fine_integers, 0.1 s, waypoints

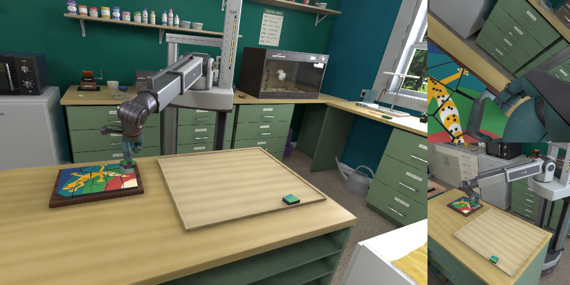R 633 -172 61, 9 4 -100, -91 -41 -10, 43, tips 15 17 122, 24 76 123, 6 73 123, -7 29 64, -17 31 57. Base. Camera 1405 136 490, -92 0 -38, -4 100 9
63302,-17162,6062,-25677,16611,-839,4304,1541,1658,12162,2353,7629,12300,641,7295,12330,-747,2907,6390,-1706,3098,5672,0,0,0

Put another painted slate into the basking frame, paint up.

63320,-17264,5367,-25635,16604,-912,2829,1565,2828,11958,2317,7314,12233,606,6460,12153,-769,2928,6249,-1611,3020,5790,69,41,0
